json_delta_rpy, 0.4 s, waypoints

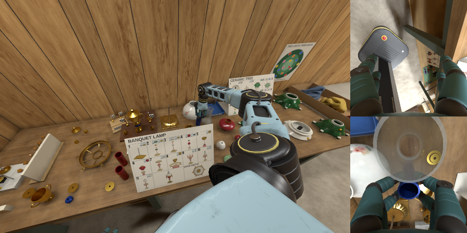R 440 -587 870, 0 -1 -100, -83 56 0, 13, tips 19 -14 130, 19 15 130, -19 15 131, -19 -15 130. L 240 171 793, 11 -37 -92, 67 -65 34, 112, tips 19 66 131, 19 -66 131, -19 -66 131, -19 66 131. Base. Head -42 45. Camera 113 -57 1458, 53 -47 -71, -67 -74 0

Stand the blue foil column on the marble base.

{"right": {"position": {"x": -0.2, "y": 0.2, "z": 93.5}, "rotation": {"roll": 0.1, "pitch": 0.1, "yaw": 0.0}, "grip": 0.00, "thumb": {"thumb_x": -0.5, "thumb_y": 9.9, "thumb_z": -3.8}, "index": {"index_x": 0.0, "index_y": -16.3, "index_z": -7.0}, "middle": {"middle_x": 0.0, "middle_y": -16.9, "middle_z": -7.4}, "ring": {"ring_x": 0.0, "ring_y": 17.3, "ring_z": -7.5}}, "left": {"position": {"x": -0.2, "y": 0.1, "z": 0.1}, "rotation": {"roll": 0.0, "pitch": -0.1, "yaw": 0.0}}}
